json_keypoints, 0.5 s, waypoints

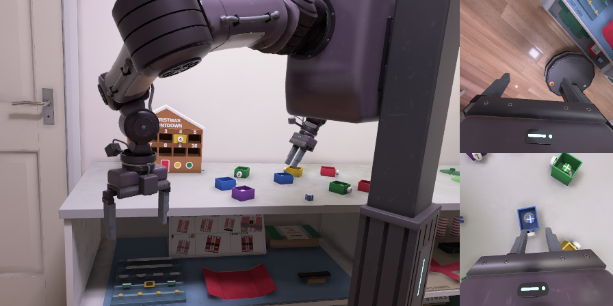R 421 -403 72, 20 41 -89, 90 -44 0, 38. L 270 388 72, 0 0 -100, 0 -100 0, 110. Base. Camera -323 771 372, 66 -72 -20, -73 -68 6
{"right": {"points": [397.2, -451.3, 178.6, 395.2, -390.1, 71.4, 447.5, -415.4, 71.7]}, "left": {"points": [270.6, 387.6, 192.0, 270.3, 322.5, 72.0, 270.3, 452.5, 71.9]}, "base": [0.0, 0.0, 0.000]}

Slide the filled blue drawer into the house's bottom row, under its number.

{"right": {"points": [381.3, -469.2, 171.0, 372.9, -407.8, 64.2, 427.4, -428.0, 64.1]}, "left": {"points": [270.7, 387.8, 191.9, 270.4, 322.6, 72.0, 270.3, 452.6, 71.8]}, "base": [-0.1, 0.0, 0.000]}
